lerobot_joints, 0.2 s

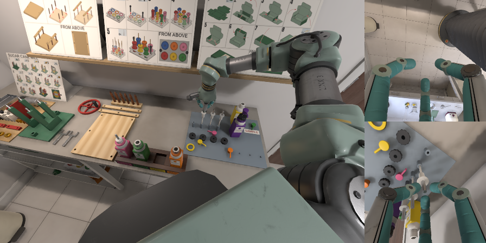R joints 105 53 -125 101 -117 77 -120, 513 -364 186, 13 -10 -99, 82 -55 16, 20, tips 0 -18 147, 15 9 147, -15 9 147. L joints 14 130 14 103 -93 134 -117, 269 424 584, 0 0 -100, 5 -100 0, 40, tips 0 28 146, 24 -14 146, -24 -14 146. Torso joints 460. Head -25 50. Camera 94 -33 691, 58 -28 -77, -43 -90 0
{"right_j1.pos": 105.0, "right_j2.pos": 53.5, "right_j3.pos": -124.8, "right_j4.pos": 100.9, "right_j5.pos": -116.9, "right_j6.pos": 76.7, "right_j7.pos": -119.7, "right_grip.pos": 14, "right_thumb_x.pos": 0.0, "right_thumb_y.pos": -17.9, "right_thumb_z.pos": 146.7, "right_index_x.pos": 15.5, "right_index_y.pos": 9.1, "right_index_z.pos": 146.8, "right_middle_x.pos": -15.4, "right_middle_y.pos": 8.9, "right_middle_z.pos": 146.9, "left_j1.pos": 13.8, "left_j2.pos": 130.1, "left_j3.pos": 14.2, "left_j4.pos": 102.6, "left_j5.pos": -92.9, "left_j6.pos": 133.6, "left_j7.pos": -117.2, "left_grip.pos": 28, "left_thumb_x.pos": 0.0, "left_thumb_y.pos": 28.0, "left_thumb_z.pos": 146.4, "left_index_x.pos": 23.9, "left_index_y.pos": -14.0, "left_index_z.pos": 146.2, "left_middle_x.pos": -24.1, "left_middle_y.pos": -13.9, "left_middle_z.pos": 146.2, "t1.pos": 460.2, "pan.pos": -25.4, "tilt.pos": 50.0}

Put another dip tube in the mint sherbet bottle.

{"right_j1.pos": 102.2, "right_j2.pos": 53.0, "right_j3.pos": -123.9, "right_j4.pos": 96.7, "right_j5.pos": -112.2, "right_j6.pos": 75.4, "right_j7.pos": -124.0, "right_grip.pos": 14, "right_thumb_x.pos": 0.0, "right_thumb_y.pos": -17.7, "right_thumb_z.pos": 146.9, "right_index_x.pos": 14.7, "right_index_y.pos": 8.7, "right_index_z.pos": 146.7, "right_middle_x.pos": -15.8, "right_middle_y.pos": 9.0, "right_middle_z.pos": 147.0, "left_j1.pos": 13.9, "left_j2.pos": 130.1, "left_j3.pos": 14.2, "left_j4.pos": 102.6, "left_j5.pos": -92.9, "left_j6.pos": 133.6, "left_j7.pos": -117.2, "left_grip.pos": 28, "left_thumb_x.pos": 0.0, "left_thumb_y.pos": 28.2, "left_thumb_z.pos": 146.4, "left_index_x.pos": 24.3, "left_index_y.pos": -14.1, "left_index_z.pos": 146.3, "left_middle_x.pos": -24.4, "left_middle_y.pos": -14.2, "left_middle_z.pos": 146.3, "t1.pos": 460.2, "pan.pos": -25.3, "tilt.pos": 50.0}
